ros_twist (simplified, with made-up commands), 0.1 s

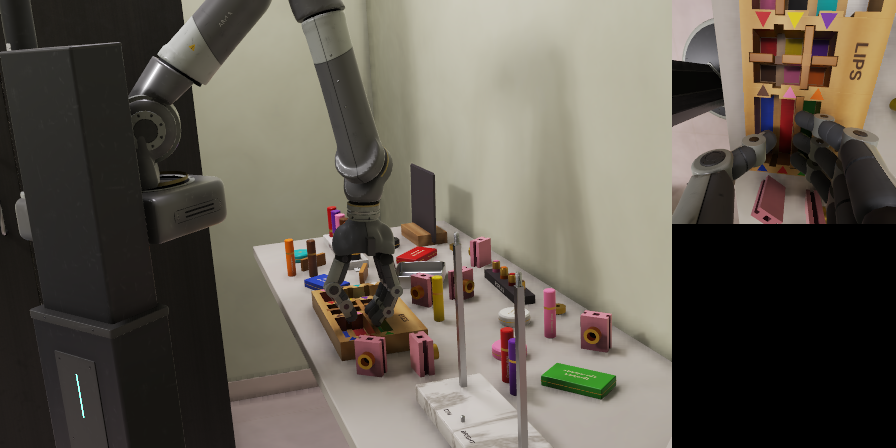R 252 -308 64, -7 5 -100, 74 -66 -9, 20, tips 0 -22 176, 30 22 179, 0 22 179, -30 20 178. Base. Camera -909 -1161 593, 77 59 -24, 59 -80 -8

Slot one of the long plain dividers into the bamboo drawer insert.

twist: {linear: {x: 0.145, y: 0.102, z: 0.041}, angular: {x: -0.08, y: -0.07, z: -0.22}}
gripper: {position: 0.025}
thumb: {thumb_x: 0.000, thumb_y: 0.000, thumb_z: 0.000}
index: {index_x: 0.000, index_y: -0.020, index_z: -0.012}
middle: {middle_x: 0.000, middle_y: -0.017, middle_z: -0.011}
ring: {ring_x: 0.000, ring_y: -0.010, ring_z: -0.002}
cmd_vel: {linear: {x: 0.000, y: 0.000}, angular: {z: 0.00}}
